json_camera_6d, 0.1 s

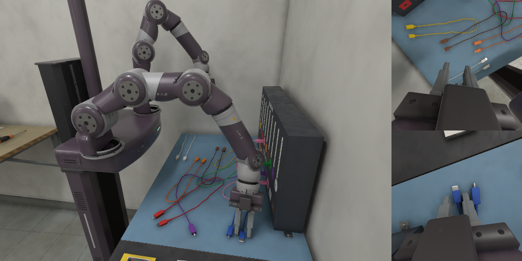R 146 306 659, -9 100 4, -95 -10 30, 26. L 62 -127 1063, 18 96 21, -79 27 -55, 30. Base. Camera 562, -3 -92 -40
{"right": {"position": [0.146, 0.306, 0.659], "rotation": [-0.304, 0.009, -0.953, -0.948, -0.098, 0.302], "gripper": 0.026}, "left": {"position": [0.062, -0.127, 1.063], "rotation": [0.581, 0.070, -0.811, -0.794, 0.266, -0.546], "gripper": 0.030}, "base": [0.000, 0.000, 0.000]}

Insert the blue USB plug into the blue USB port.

{"right": {"position": [0.145, 0.307, 0.659], "rotation": [-0.304, 0.009, -0.953, -0.948, -0.098, 0.302], "gripper": 0.000}, "left": {"position": [0.063, -0.127, 1.062], "rotation": [0.581, 0.070, -0.811, -0.794, 0.265, -0.547], "gripper": 0.030}, "base": [0.000, 0.000, 0.000]}
